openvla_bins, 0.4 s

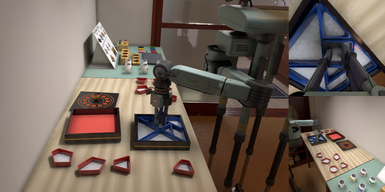R 66 116 1129, -4 90 43, 68 -28 67, 23. Base. Camera 621, 4 -90 -43

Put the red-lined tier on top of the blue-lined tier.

129 114 121 128 128 128 49 128 128 128
